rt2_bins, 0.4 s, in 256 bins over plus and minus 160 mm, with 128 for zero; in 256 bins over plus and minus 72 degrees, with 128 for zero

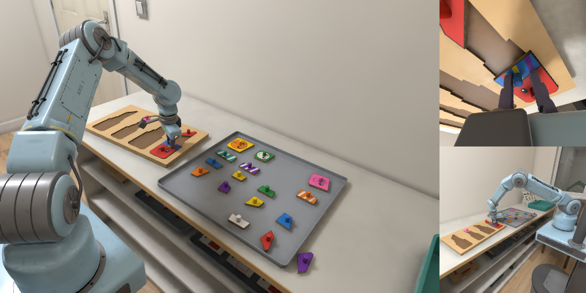R 580 285 36, 0 0 -100, -36 -93 0, 26. Base. Camera -11 -458 637, 64 54 -55, 66 -75 4

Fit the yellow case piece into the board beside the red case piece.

0 143 116 160 129 130 116 161 128 128 128
